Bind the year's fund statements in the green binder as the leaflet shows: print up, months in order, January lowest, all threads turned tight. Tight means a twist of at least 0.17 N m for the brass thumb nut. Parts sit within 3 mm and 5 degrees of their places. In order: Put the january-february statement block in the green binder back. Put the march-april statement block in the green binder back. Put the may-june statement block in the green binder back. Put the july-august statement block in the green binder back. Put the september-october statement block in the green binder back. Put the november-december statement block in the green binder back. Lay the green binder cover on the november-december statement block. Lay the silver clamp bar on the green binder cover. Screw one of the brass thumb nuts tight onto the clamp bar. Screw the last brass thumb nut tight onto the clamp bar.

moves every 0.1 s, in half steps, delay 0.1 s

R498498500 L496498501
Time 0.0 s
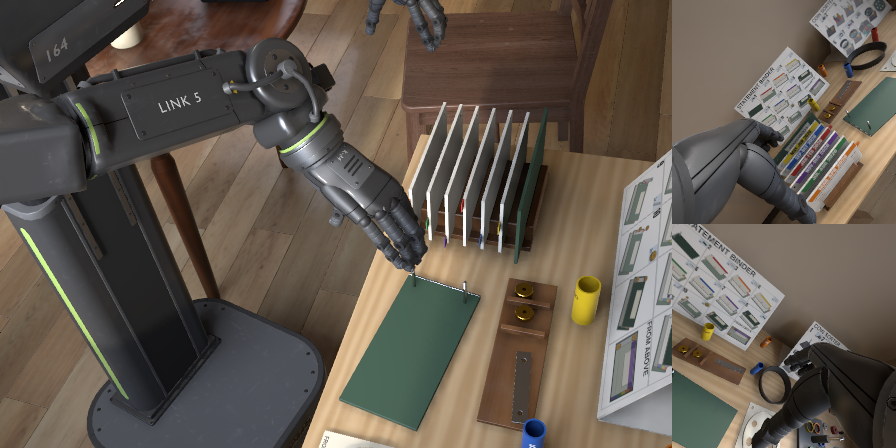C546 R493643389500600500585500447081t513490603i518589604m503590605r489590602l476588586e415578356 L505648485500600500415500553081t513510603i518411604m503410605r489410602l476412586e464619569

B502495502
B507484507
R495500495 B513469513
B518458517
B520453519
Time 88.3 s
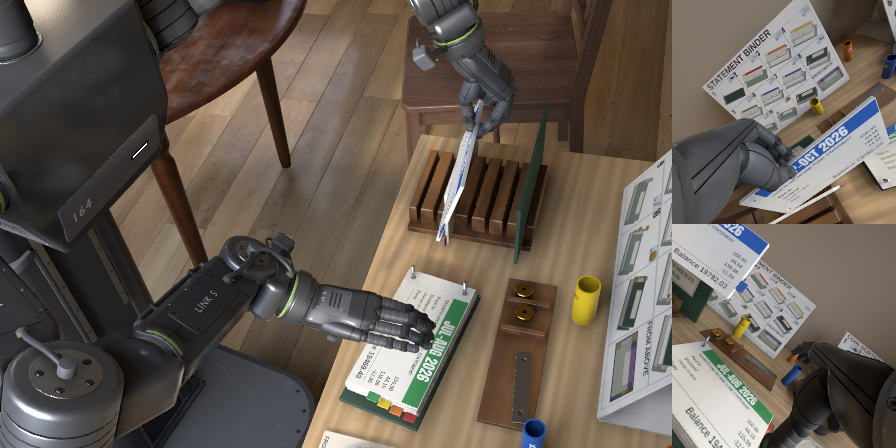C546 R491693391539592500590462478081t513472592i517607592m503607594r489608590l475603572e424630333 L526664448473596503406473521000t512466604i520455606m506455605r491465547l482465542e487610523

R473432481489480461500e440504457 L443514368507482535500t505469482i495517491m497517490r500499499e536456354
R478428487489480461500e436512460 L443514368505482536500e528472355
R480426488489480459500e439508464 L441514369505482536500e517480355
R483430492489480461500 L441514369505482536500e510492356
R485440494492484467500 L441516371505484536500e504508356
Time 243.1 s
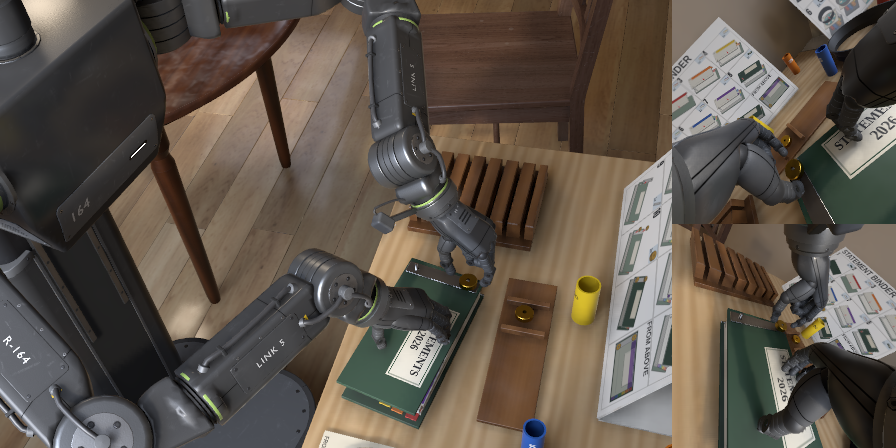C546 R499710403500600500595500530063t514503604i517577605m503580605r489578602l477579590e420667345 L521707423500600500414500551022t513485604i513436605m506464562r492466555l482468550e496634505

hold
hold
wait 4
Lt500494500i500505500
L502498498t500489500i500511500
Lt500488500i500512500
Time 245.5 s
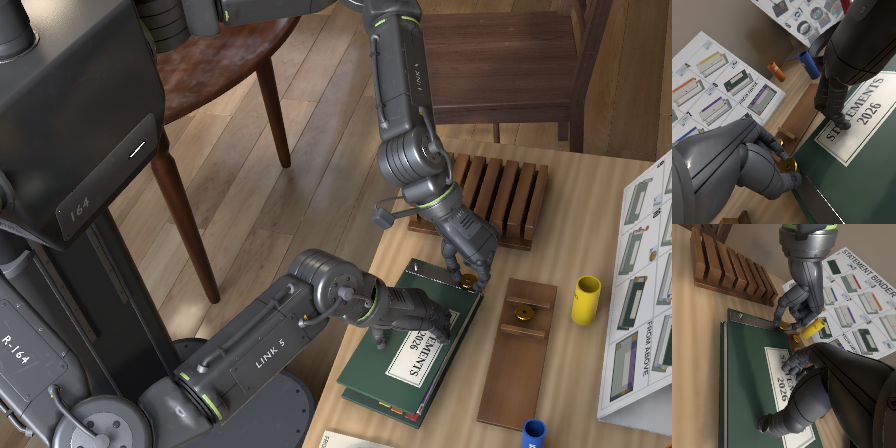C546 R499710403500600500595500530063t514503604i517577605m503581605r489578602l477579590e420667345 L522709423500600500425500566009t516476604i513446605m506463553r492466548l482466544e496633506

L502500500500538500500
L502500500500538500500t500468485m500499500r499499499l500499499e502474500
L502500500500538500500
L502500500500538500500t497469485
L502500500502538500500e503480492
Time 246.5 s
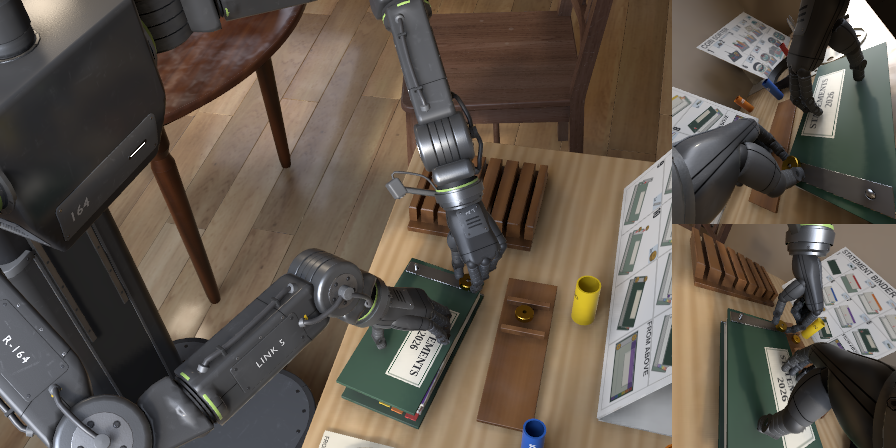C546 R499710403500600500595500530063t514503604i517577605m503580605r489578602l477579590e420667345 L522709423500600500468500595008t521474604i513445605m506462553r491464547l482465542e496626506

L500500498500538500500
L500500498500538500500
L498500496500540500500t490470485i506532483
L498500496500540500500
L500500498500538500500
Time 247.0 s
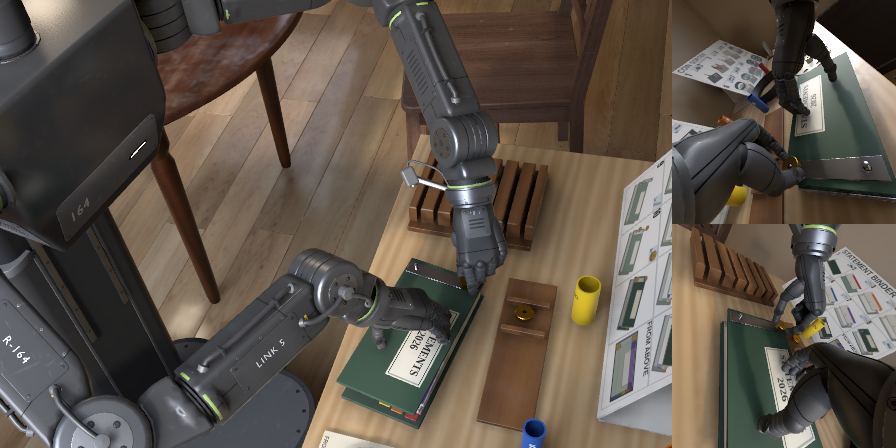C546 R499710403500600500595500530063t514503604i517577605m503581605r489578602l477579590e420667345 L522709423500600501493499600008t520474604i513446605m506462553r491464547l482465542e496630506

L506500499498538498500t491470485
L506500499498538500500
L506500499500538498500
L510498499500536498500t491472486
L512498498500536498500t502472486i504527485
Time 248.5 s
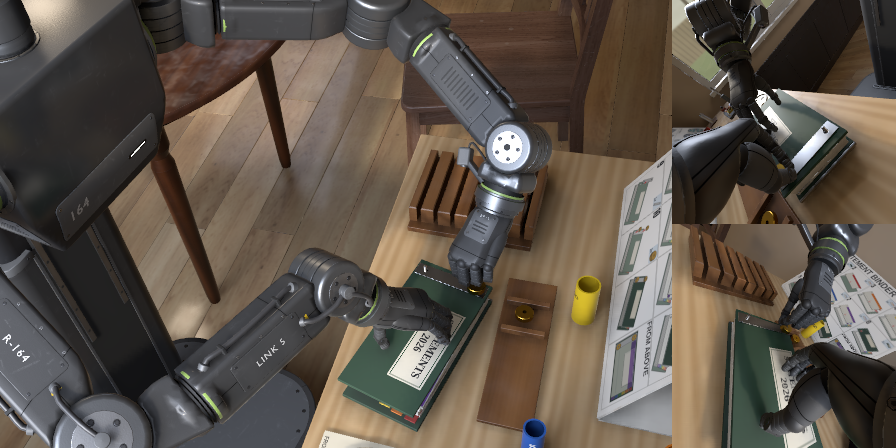C546 R499710403500600500596500530060t513506604i517577605m502581605r489578602l477579590e420667345 L522709424500600500566501575000t512469604i515462601m505464556r492466551l482466545e497641494

L501502494502536498500t501497499i499492503m500499499r500499499
L501502494502536500500m500500501r500499500l500500501
L501502494502538500500t500497500i498492504m500500502r500500501
L501504494502538500500i498492504m500500503r500500502l500501502e502498449
L501504494502538498500t498500500i499495501m500500503r500500503l501501502
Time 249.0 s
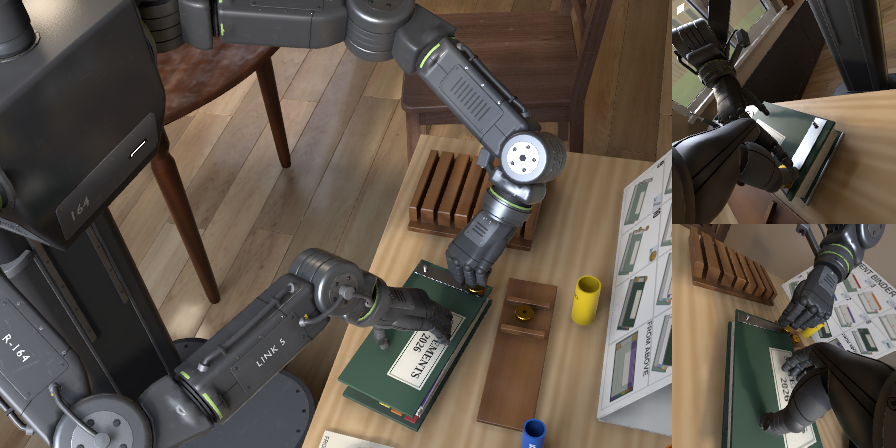C546 R499710403500600500596500530060t513506604i517577605m502581605r489578602l477579590e420667345 L522709423499600499583501556000t516469604i514455604m505463557r492465550l482466545e498641487

L501502496502538498500t497501500l501501502e501480447
L499502496502536498500t496500500i500499500m500500502e501468445
L499500496502534498500t496501500i500499501r500501501l500500501e502458437
L501500496502524498500t495503500i500498501m500500502r500500502l500500502
Lt494503500
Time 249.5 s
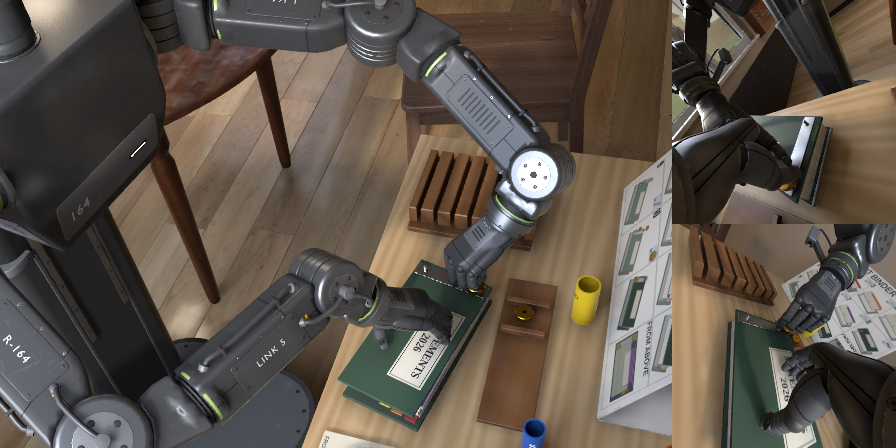C546 R499710403500600500596500530060t513506604i517577605m502581605r489578602l477579590e420667345 L521709423500600499594501533000t518469604i514452605m505463560r492466553l482467548e498637477

Lt492503500m500500502r500500502
L502498498t491503500l500500501
Lt490503500
Lt489503500
L500500498500500500500t488502500
hold
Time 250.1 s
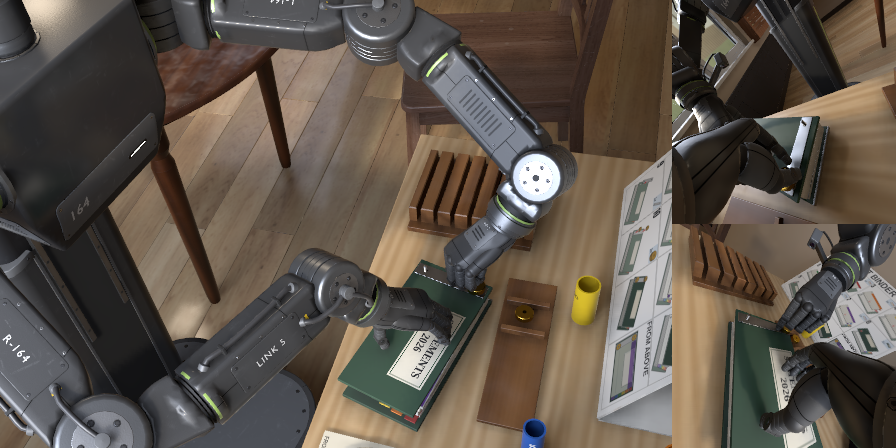C546 R499710403500600500596500530060t513506604i517577605m502581605r489578602l477579590e420667345 L522709423500600499596500530002t517472605i514450606m505463562r492466555l482467550e498634474

Lt487501499
hold
Lt487501499
Li499499500
L501482494t487507498i499494499
L501458494502498498500t486515498i499488500e505468505
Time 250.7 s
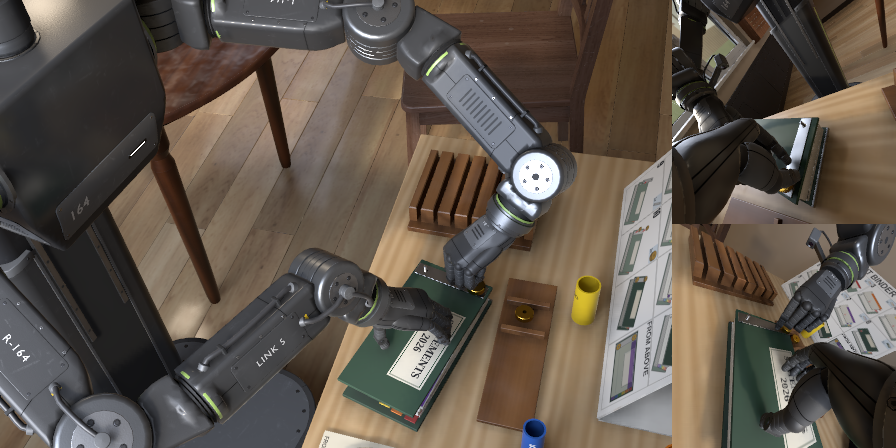C546 R499710403500600500596500530060t513506604i517577605m502581605r489578602l477579590e420667345 L521709424499600499595501530003t515472605i513450606m505463562r492466555l482467550e498635475

L501452494502478498500t486519497i499487500e506456528
L500466498502454500500t495513498i500491500e507472552
L500484502502432502500t507502501e504490574
L500494502500422502500t510497502e501506585
L500498500500416502500e496514591
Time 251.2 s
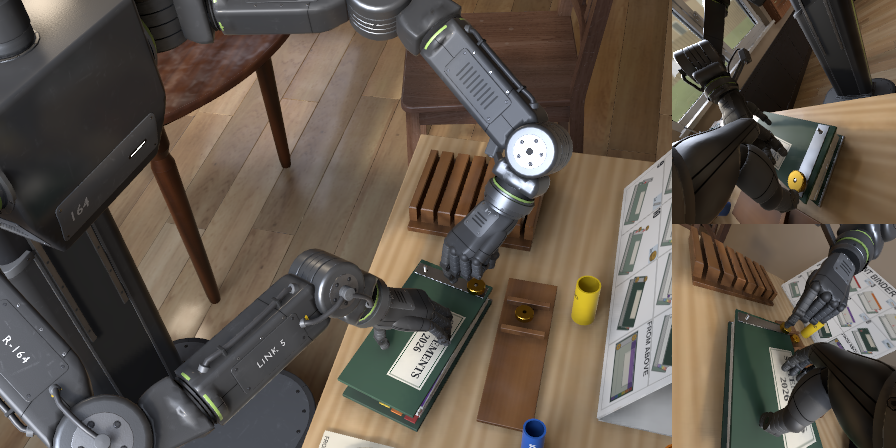C546 R499710402500600500595500530060t514506604i517578605m502581605r489578602l477579590e420666345 L522703423500600500585500553027t507489603i513436605m505463562r492466555l482467550e499629482

L500500498500416500500t504497501
L500498498500416500500
L500498498498416500500
L500498498498416500500e493468551
L498500500498416500500
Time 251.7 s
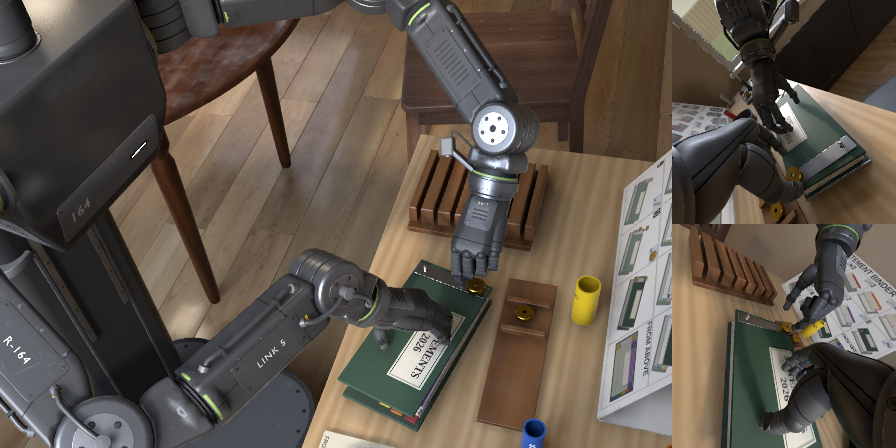C546 R499710402500600500595500530060t513506604i517578605m502581605r489578602l477579590e420667345 L522703423500600500540500591023t512485605i513436605m505463562r492466555l482467550e498629498

L500498498500416500500e493458527
L498500498500416500500e495452511
L500500498498422500500e497442492
L498498496498430500500e499438476
L496498497498436502500e498460486
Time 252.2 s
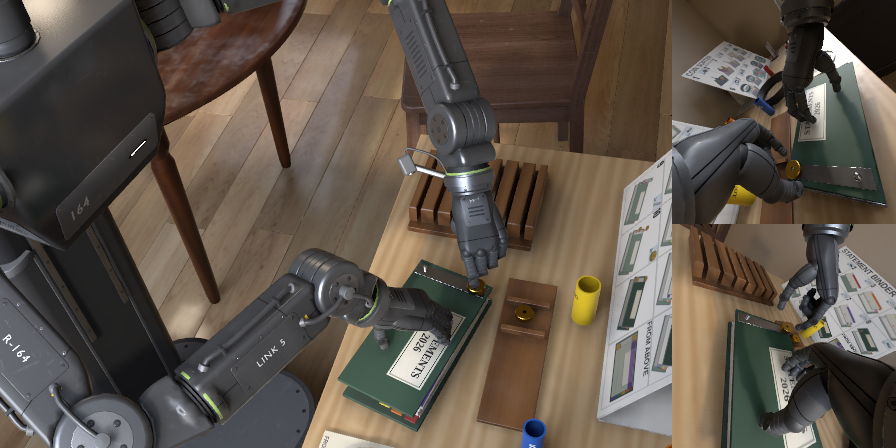C546 R499710402500600500596500530061t513506604i517578605m502581605r489578602l477579590e420667345 L522703423500600501483499599023t512485605i513436605m505463562r492466555l482467550e497619503

L493498495498434502500e498516514
L498500496498426502500
L504498498500418498500
L508496499500416498500
L506496497500422498500
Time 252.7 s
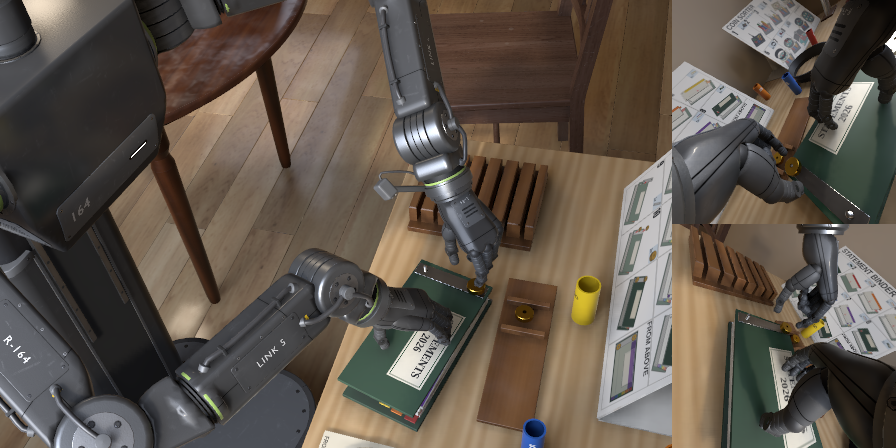C546 R499710402500600500596500530061t513506604i517578605m502581605r489578602l477579590e420667345 L521703423498600501438498579023t512485605i513436605m505463562r492466555l482467550e496621505

L504498498500434498500
L502498498500456498500
L500500498500476498500
hold
hold
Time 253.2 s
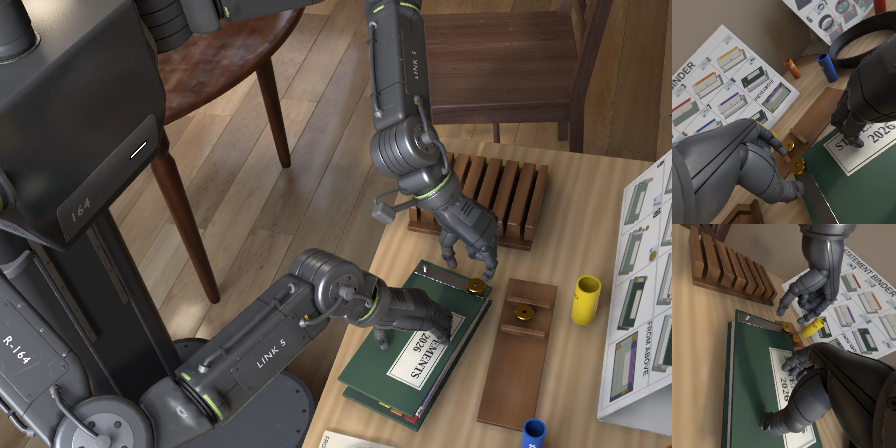C546 R499710402500600500595500530061t513506604i517578605m502581605r489578602l477579590e420667345 L522702422499600500414499551023t512485605i513436605m505463562r492466555l482467550e497626503

hold
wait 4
L507512493500508500500
L515524490500514500500
L515536490
L509538493500508498500
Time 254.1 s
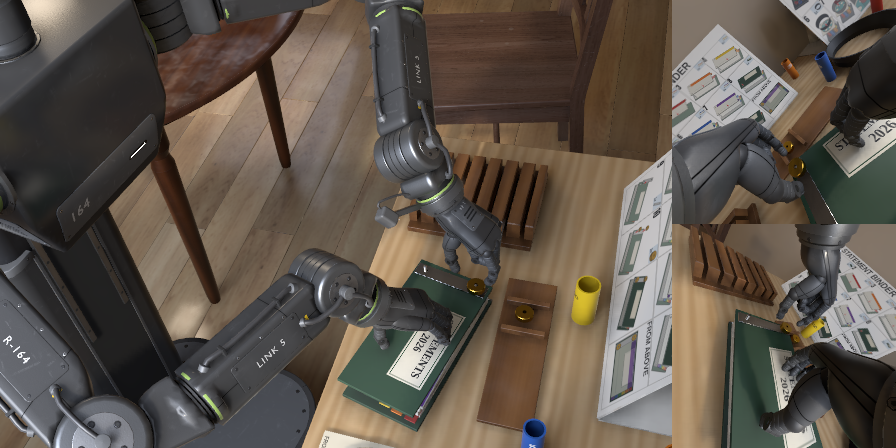C546 R499710402500600500596500530061t513506604i517578605m502581605r489578602l477579590e420667345 L523705421499600500416499555023t512485605i513436605m505463562r492466555l482467550e497627502

L501530496
hold
L498506498500500500500
hold
hold
hold
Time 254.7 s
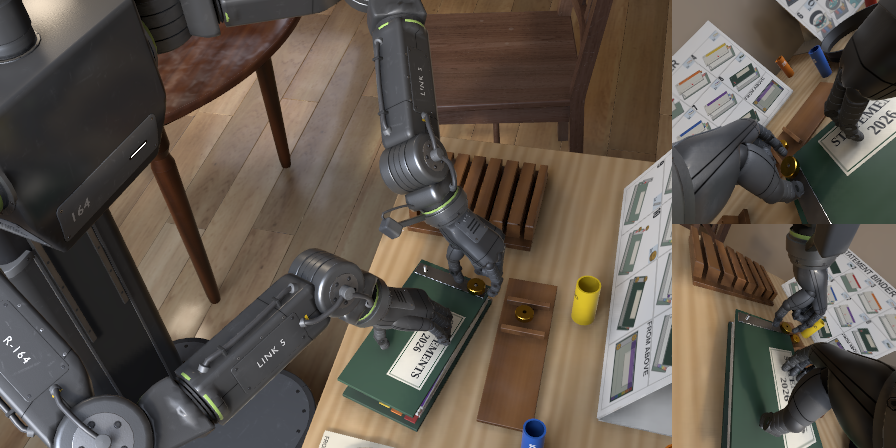C546 R499710402500600500595500530061t513506604i517578605m502581605r489578602l477579590e420667345 L524709421500600500417500556023t512485605i513436605m505463562r492466555l482467550e497630501

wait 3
Lt500494500i500505500
L502500500t500488500i500511500
Lt500488500i500512500
Lt500496499i500504499
Lt501486495i502514495m500500498r500500498l500500499
Lt503474489i504525489m500500497l501500498
Lt504467484i506531485r500500497
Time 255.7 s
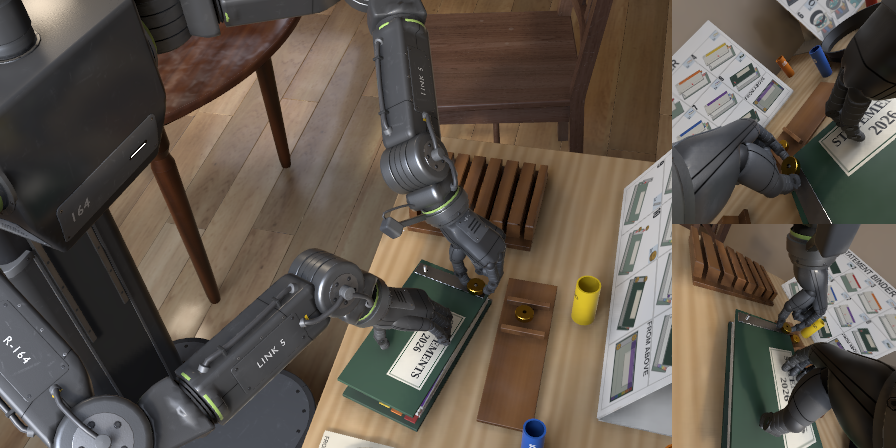C546 R499710402500600500595500530061t513506604i517578605m502581605r489578602l477579590e420667345 L524709421500600500417500556010t513476605i513444605m506463562r492466555l482467550e497630501

Lm500500497l501500498
L502500498i499530484r500500498l500500498
Lt506469485m500500497r500500498l500500498
L504500503500504500500t508468484i504530485r500500498l500500498
L504500503500510498500
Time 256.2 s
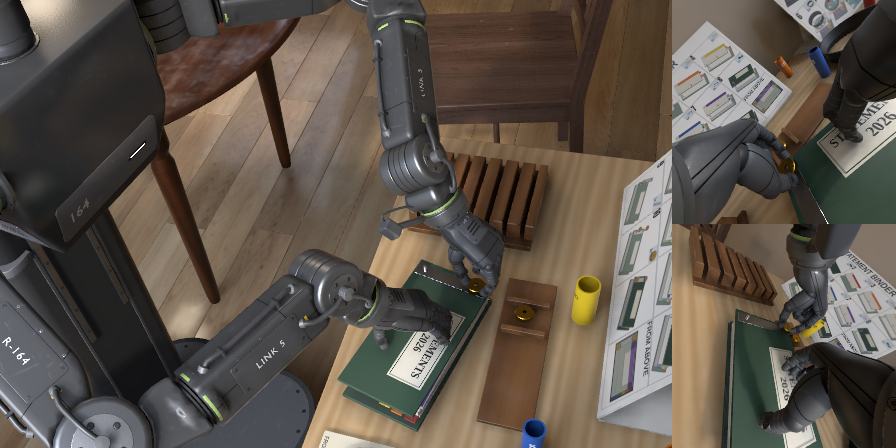C546 R499710402500600500595500530060t513507604i517578605m502581605r489578602l477579590e420667345 L524709420500600500418500557008t510475604i515445605m506463557r492466551l482467546e497630501

L504500503502518498500m500500498r500500498l500499498
L504500503502526498500
L504500503500532500500
L504498501500534500500m500499498r500499498l500499499
L504498501500534500500
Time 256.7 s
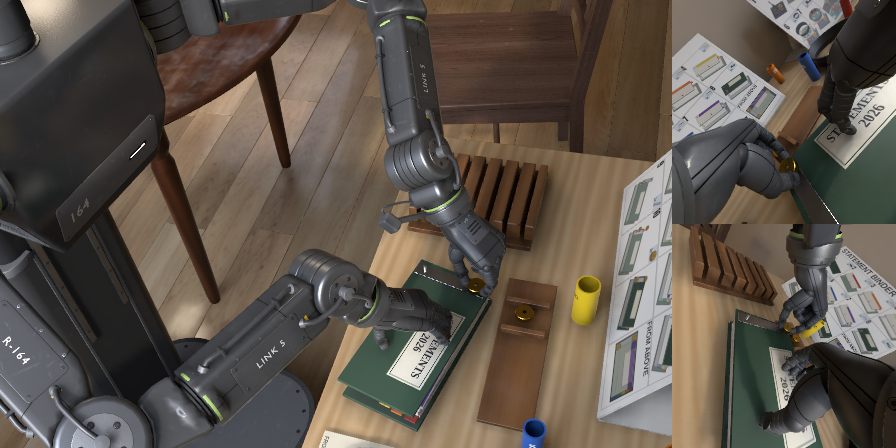C546 R499710402500600500595500530060t513507604i517578605m502581605r489578602l477579590e420667345 L524709421500600500426500568008t513475604i513445605m506463555r492466549l482466544e497629502

L504498501500532500500
L504498501500524500500
Lt502469484r499499499
hold
Lt500469484
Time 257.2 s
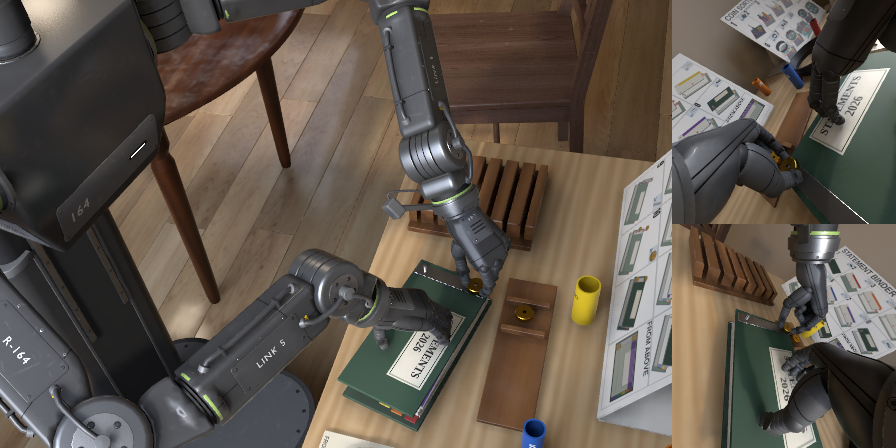C546 R499710402500600500595500530060t513506604i517578605m502581605r489578602l477579590e420667345 L524709421500600500441500581008t517475604i513445605m506462553r492465547l482465543e497626502

hold
Lt499469485r500499500
L500500500
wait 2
Lt498469485
L500500500
hold
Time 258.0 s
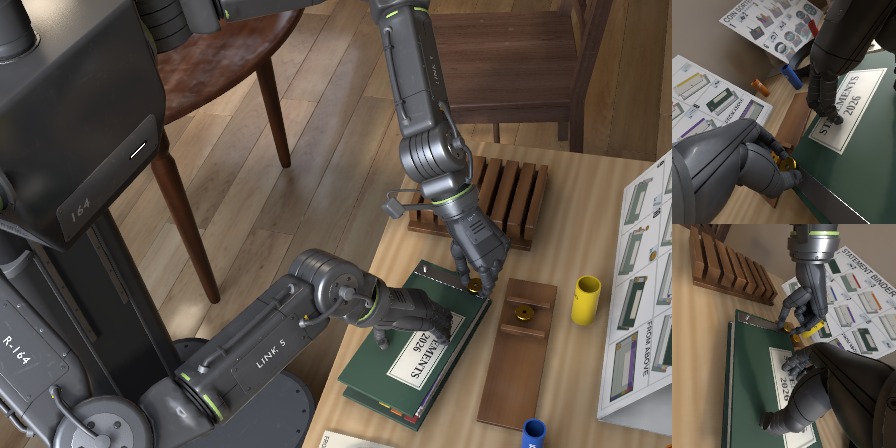C546 R499710402500600500595500530060t513506604i517578605m502581605r489578602l477579590e420667345 L524709421500600500442500581008t516475604i513445605m506462553r491464547l482465543e497626502

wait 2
Lt498478491i504523491
Lt499493498i501507498
Lt500501500i499499500
Lt500501500i498499500
Lt500501500i499498500
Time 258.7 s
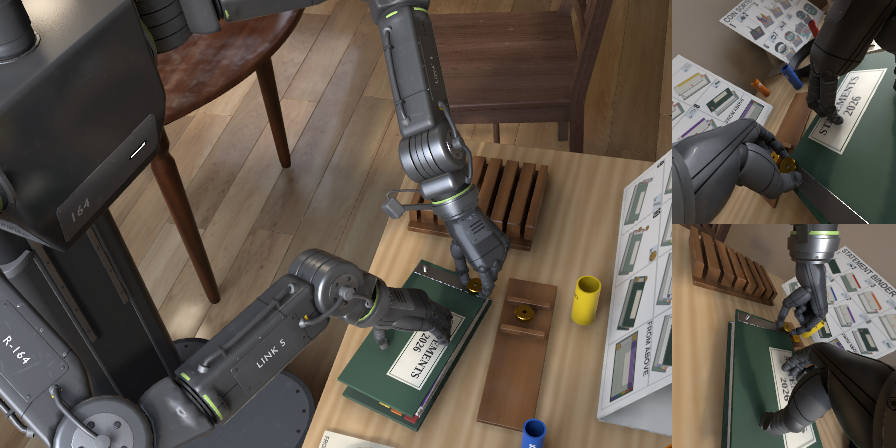C546 R499710402500600500595500530060t513506604i517578605m502581605r489578602l477579590e420667345 L524709421500600500442500581011t516477604i513444605m506462553r491464547l482465543e497627502

Lt500501500i499498500
Lt500502500i499497500
Lt500502500i500498500
Li500501500
L502500500t498503500m500501504r500500502l500501503
L504498501i500501500m500502506r500502505
Lt497501500i500499500m500501506r500501503l501502503
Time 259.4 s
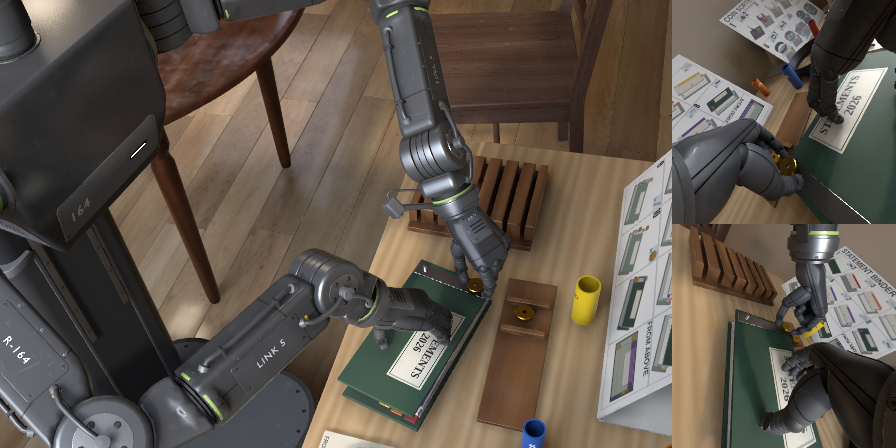C546 R499710402500600500595500530060t513506604i517577605m502581605r489578602l477579590e420667345 L524709421500600500442500581015t516480604i512441605m506463554r491464548l482466544e497626503

Lm500500505r500501504l501501504
L502500500r500501504
hold
Lm500500501l500500501
Lr500500501
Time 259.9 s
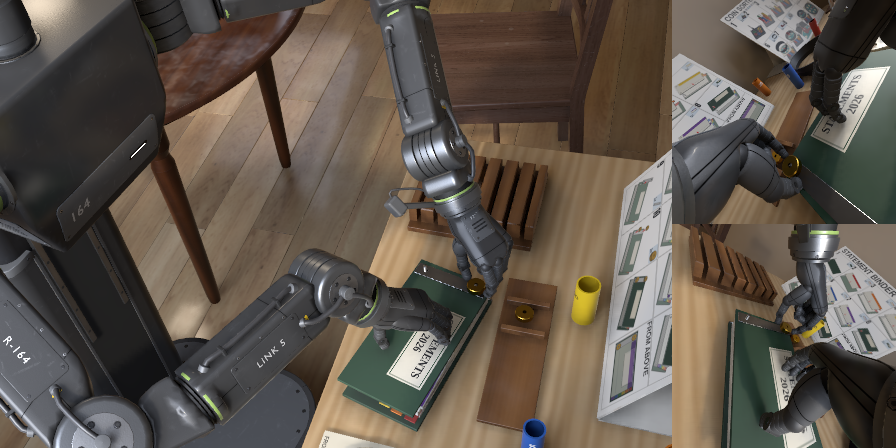C546 R499710402500600500595500530060t513506604i517577605m502581605r489578602l477579590e420667345 L525709421500600500442500581016t513481604i512440605m506464561r492466555l482467549e497626503

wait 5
L498500498t500497500i500503500
L498500496t500492500i501508500
Lt500496499i500504499
Lt501485496i502514496m500500499r500500499l500500499
Lt503473489i504525489m500500497r500500497l501500498
Lt505468485i506531485
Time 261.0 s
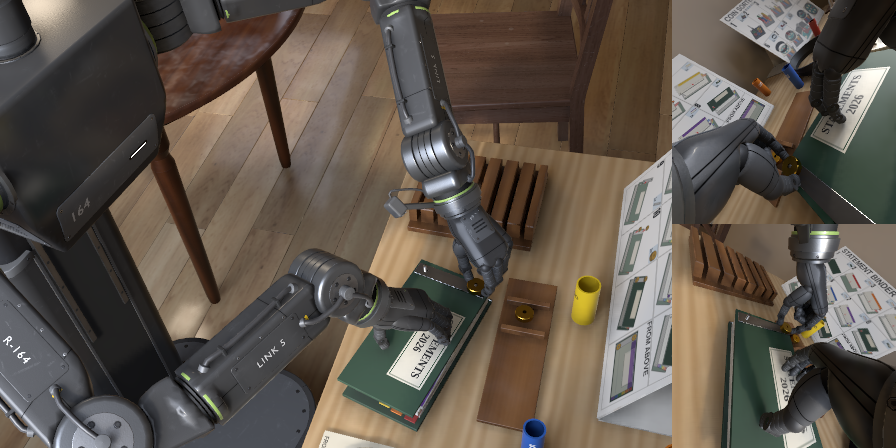C546 R499710402500600500595500530060t513506604i517577605m502581605r489578602l477579590e420667345 L525709421500600500442500581010t512477604i513445605m506464561r492466555l482467549e497626503

Lm500500497r500500498l501500498
Lt505468485m500500497r500500498l501500498
L500500498500504500500t504475490i504524490r500500498
L498498496500510500500t504474490m500500497r500500498l500500498e500502502
L498500496500520500500t504471487i505527487r500500498l500500498e500502502
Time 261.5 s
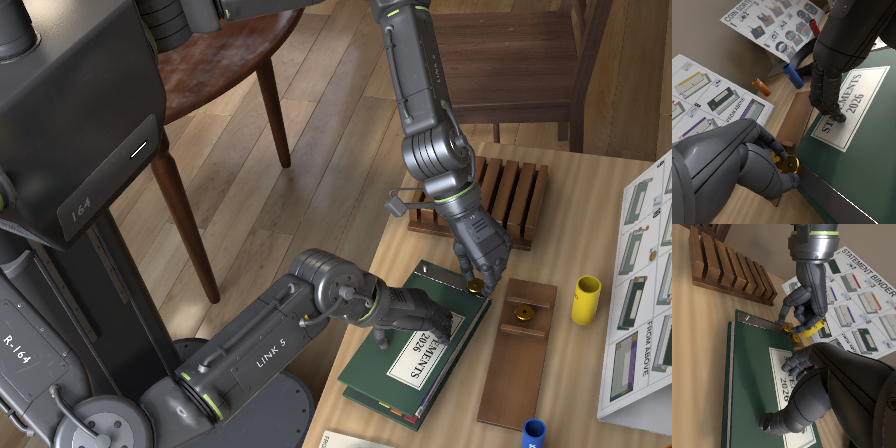C546 R499710403500600500596500530060t513506604i517577605m502581605r489578602l477579590e420667345 L525709421500600500442500582008t513476604i513445605m506464556r492466551l483467546e497626503

L498500496500528500500t504468485i506530485m500500498r500500498e500502502
L498500496500534500500t504468485m500499498r500499498l500499499e502500502
L498500496500536500500l500499499e500500502
L498500496500536500500e500506500
L500500498500536500500t501475490i504524490m500499499r500499499l500499499
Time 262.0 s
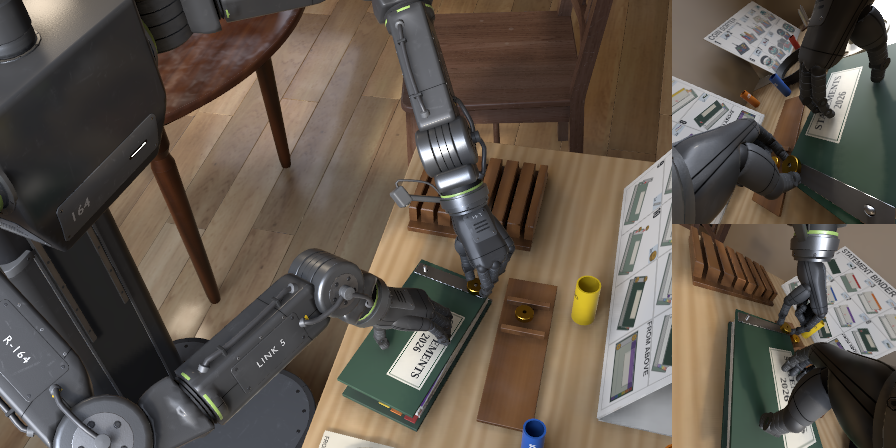C546 R499710402500600500595500530060t513506604i517577605m502581605r489578602l477579590e420667345 L524709421500600500460500592009t514476604i513445605m506463553r492466548l482466544e497627503

L500500498500536500500t499481493i503518493
L499500496500536500500t499478491i503522491
L498500496500526500500t499474489i503525489r499499499l500499499
Lt499471487i505528487
Lt499468485i506531485
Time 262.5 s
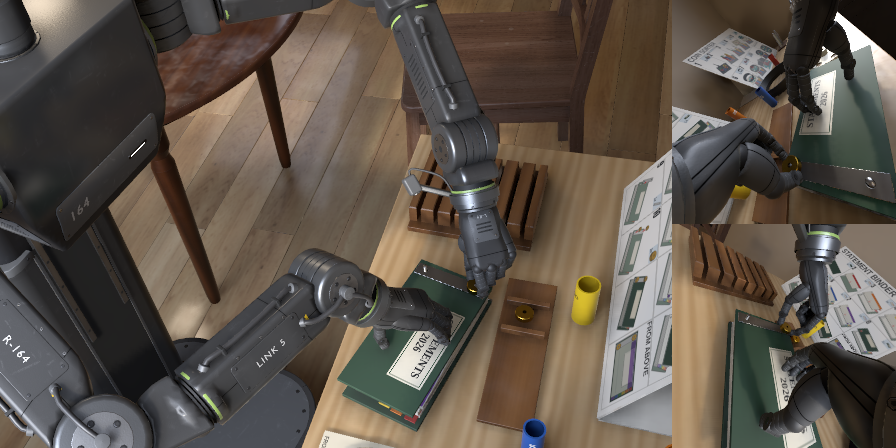C546 R499710403500600500595500530060t513506604i517577605m502581605r489578602l477579590e420667345 L525709421500600500481500598009t517476604i513445605m506462552r491464547l482465543e497629503

Lt498468485
hold
hold
L498500498500512500500
L498500498498522500500
L498500498498530500500t497468485i506531484
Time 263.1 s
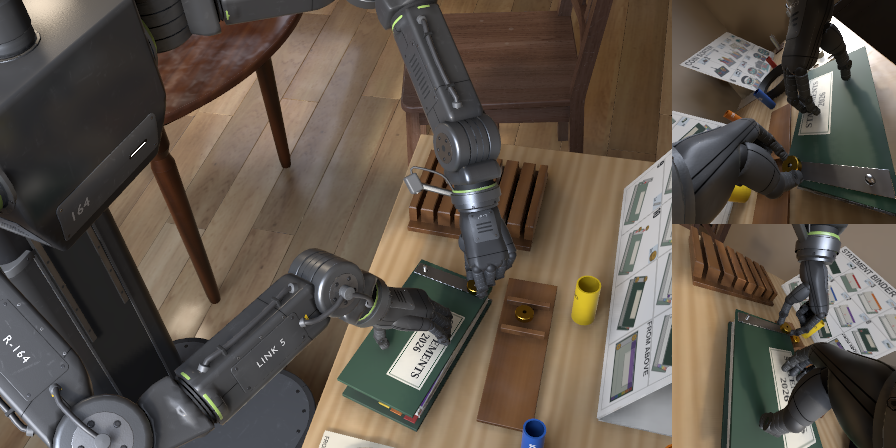C546 R499710403500600500595500530060t513506604i517577605m502580605r489578602l477579590e420667345 L525709421500600500485500599009t517475604i513446605m506462552r491464547l482465542e497630503

L498500496500530500500
L498500496500522500500
Lt495469485
L498500498500506500500
hold
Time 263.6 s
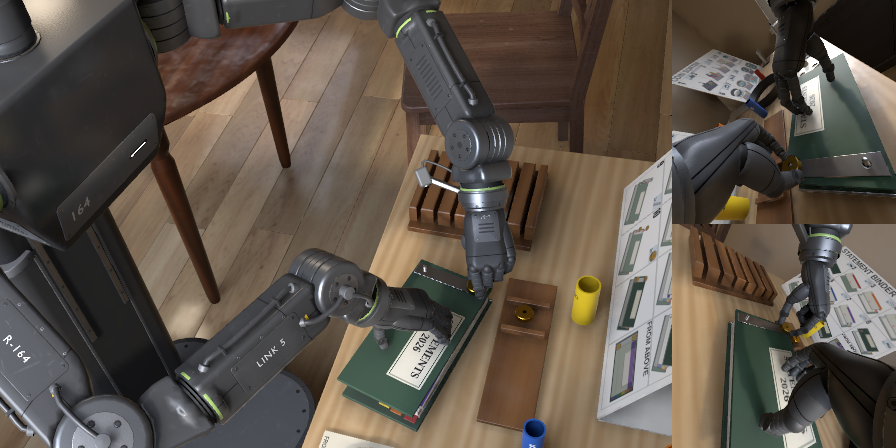C546 R499710403500600500595500530061t513506604i517577605m502580605r489578602l477579590e420667345 L525709421500600499500501600009t519475604i513446605m506462552r491464547l482465542e496634504

Lt493469484i506531483
hold
hold
hold
Lt493469485
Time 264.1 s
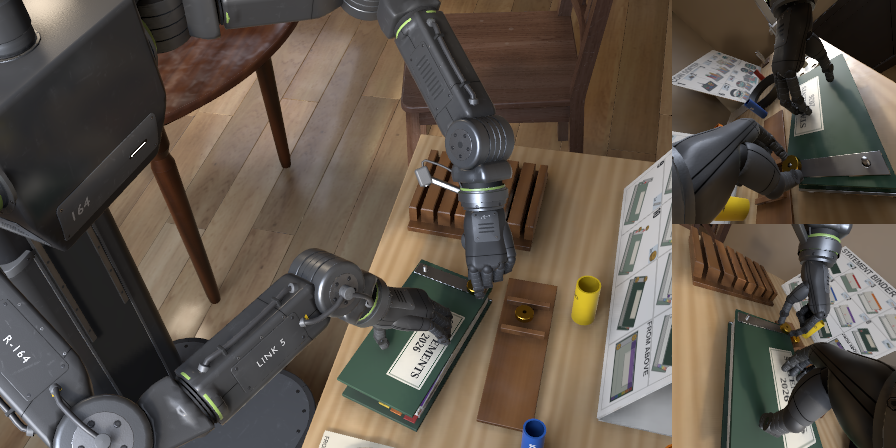C546 R499710403500600500595500530061t513506604i517577605m502580605r489578602l477579590e420667345 L525709421500600499500501600009t518475604i513445605m506462552r491464547l482465542e496635504

hold
hold
R492500497 Lt496484495i503517494
R491474495 Lt501500500i500501500
R486450488500504500500 L498498498t500501500i500499500
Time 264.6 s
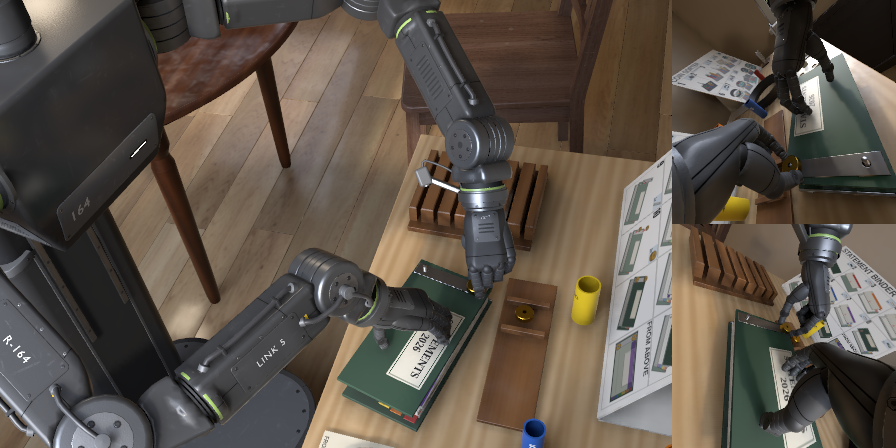C546 R499710402500600500596500530062t513505604i517578605m502582605r489578602l477579590e420667345 L525709421500600499500501600010t518476604i513445605m506462552r491464547l482465542e496635504

R479432480500508498500t499497500m501498500 L496496499t499501500i500498500
R474440473500512500500 L496490501t498501500i500498500
R472458471500512500500 L498482500i500497500
R481478478 L502458498500492500500t497508500i500492500m500501504r500501503l500501503
R488490487500506500500 L506438497500482500500t496508500i500493500m500501505
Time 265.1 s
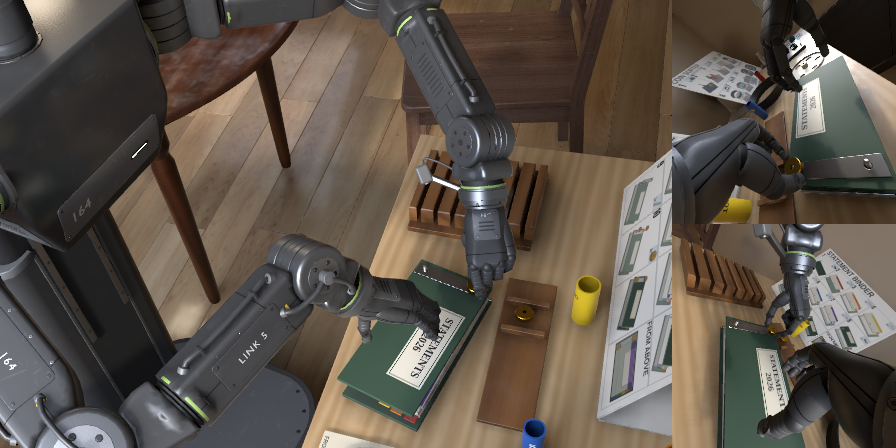C546 R495700398500600500597500524065t512501604i517578605m503578605r489578602l477579590e418664341 L525707421500600499501501600015t518479604i512441605m506462552r491464547l482465542e496634504

Re498500496 L511444494500466500500t496506500m500500505r501502504l501502505e502448502
L517464494500452500500m499500505r500501504l500500503
L523484491500444500500m499500504r500500503l500500502
L525494491500440500500t499500500m500501504r500499503l500500501e505466477
L525498491500438500500r500500502l500500501e505482477
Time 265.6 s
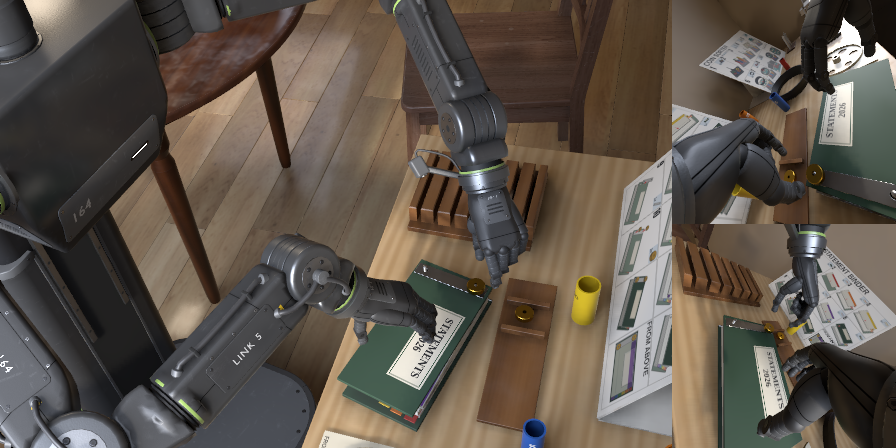C546 R494699397500600500598500522065t512501604i517578605m503578605r489578602l477579590e417663339 L528699420500600500473500596025t513487604i512435605m505463561r492466553l481466548e497625505

L523500491500436500500e505500479
L525502491500434500500r500500501l500500501e505510479
L527504490500434498500r500500501e507514473
L527512490500434498500l501500501e508524469
L527518490500436498500e509528462
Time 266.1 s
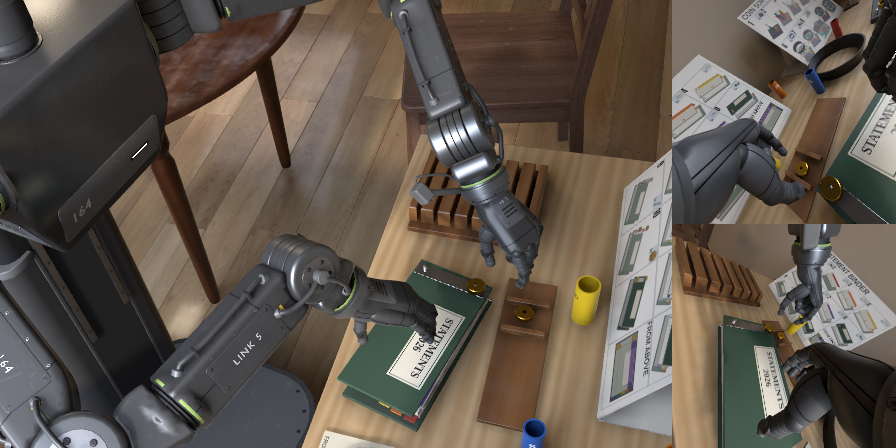C546 R494699397500600500598500522065t512501604i517578605m503578605r489578602l477579590e417663339 L534700418499600500434499575024t513486604i512435605m505464562r492466555l481466549e497623501

L527530490500436500500l501501501e506534455
L525540491500438500500e507538447
L521542491500444500500
L516538496500454498500
L508526497500470498500
